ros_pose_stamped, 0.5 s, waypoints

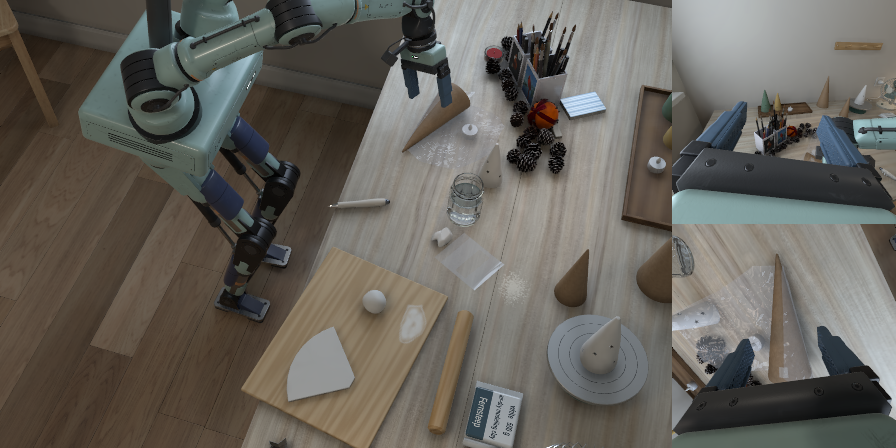R 457 108 82, 27 -23 -93, -85 40 -35, 85. L 341 302 385, 97 -21 -8, -22 -96 -16, 94. Camera 676 -1213 1435, -19 55 -81, 95 30 -2
right_pose: {position: {x: 0.4571, y: 0.1078, z: 0.0822}, orientation: {x: -0.521, y: 0.834, z: -0.173, w: 0.056}}
right_gripper: {position: 0.0848}
left_pose: {position: {x: 0.3407, y: 0.3025, z: 0.3854}, orientation: {x: 0.722, y: -0.137, z: 0.678, w: 0.018}}
left_gripper: {position: 0.0940}

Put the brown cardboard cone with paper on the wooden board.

right_pose: {position: {x: 0.4783, y: 0.1087, z: 0.0350}, orientation: {x: -0.523, y: 0.837, z: -0.155, w: 0.046}}
right_gripper: {position: 0.0788}
left_pose: {position: {x: 0.3406, y: 0.3024, z: 0.3856}, orientation: {x: 0.722, y: -0.137, z: 0.678, w: 0.018}}
